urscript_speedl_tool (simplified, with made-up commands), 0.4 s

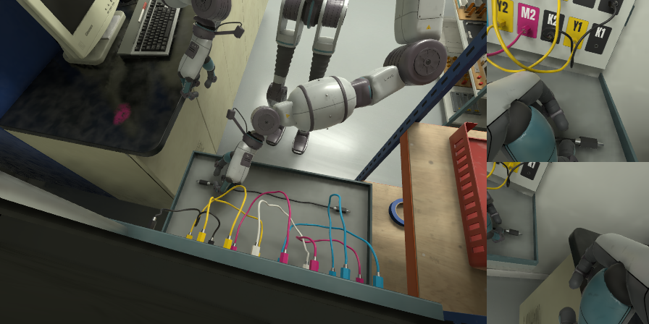R -181 580 574, -3 100 2, -69 0 -72, 17, tips 24 32 133, 25 85 135, 8 54 93. L -145 715 314, -71 71 -4, -5 0 100, 6, tips 24 -39 133, 26 -77 135, 9 -55 92. Base. Camera 1539, -7 88 46, 100 7 0

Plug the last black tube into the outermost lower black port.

right: speedl(in_tool([0.000, 0.000, 0.000, 0.00, 0.00, 0.00]), a=5)
right: rq_move(218)
right: set_thumb([0.000, 0.000, 0.000])
right: set_index([0.000, 0.000, 0.000])
right: set_middle([0.000, 0.000, 0.000])
left: speedl(in_tool([0.001, -0.004, 0.001, 0.00, 0.01, 0.02]), a=5)
left: rq_move(242)
left: set_thumb([0.000, 0.000, 0.000])
left: set_index([0.000, 0.000, 0.000])
left: set_middle([0.000, 0.000, 0.000])
set_base([0.000, 0.000, 0.000])
